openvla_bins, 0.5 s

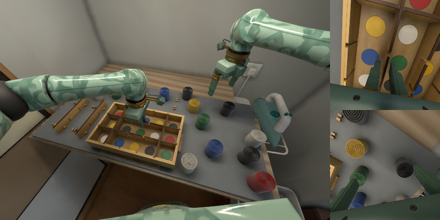R 233 -91 502, -1 65 76, 86 -38 33, 110. L -99 51 526, -1 65 76, -25 74 -63, 18. Base. Camera 491, 0 -65 -76

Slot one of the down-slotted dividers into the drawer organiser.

128 128 128 128 128 128 255 127 115 114 128 126 125 42 128 128 128
